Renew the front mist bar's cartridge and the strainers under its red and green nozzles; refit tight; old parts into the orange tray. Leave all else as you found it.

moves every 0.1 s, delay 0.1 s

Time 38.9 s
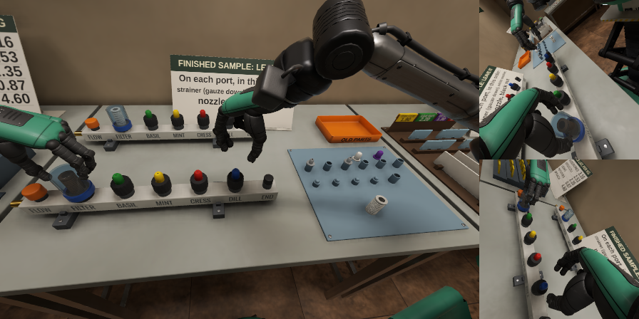C543 R502558319500600500419500559042t515518624i524575625m507575625r490540566l479539559e603537299 L419571311500600500400500493051t515486624i524420625m506420625r490460566l479461559e380524228 E481536

L501501500500553501500e522497546
L500500500500553501500e524493540
L500499500500552502500
L500500499500552502500e524492531
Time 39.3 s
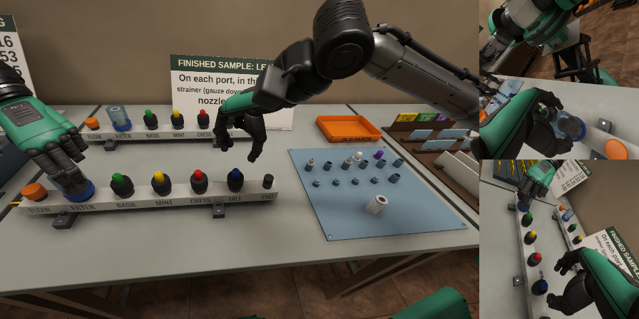C543 R503558319500600500419500559042t515518624i524575625m507576625r490540566l479539559e603536298 L419570310501600501424500565052t515487624i524420625m506420625r490460566l479461559e388523246 E481536

L500500499500553502500e525479524
L499499500500543502500e522472516
L499499500500523502500
L498499499500508501500
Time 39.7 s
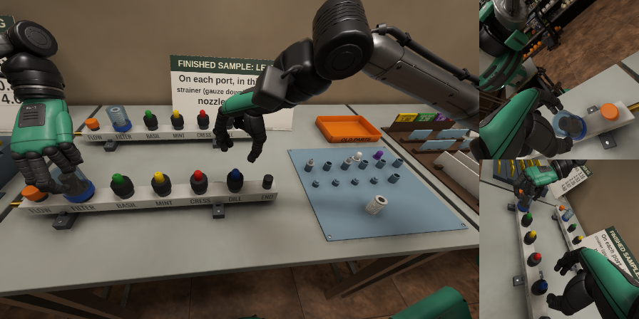C543 R502558319500600500419500559042t515518624i524575625m507576625r490540566l479539559e603536298 L419571311501600500480500598051t515486624i524420625m506420625r490460566l479461559e397516256 E481536

hold
hold
L500500500
hold
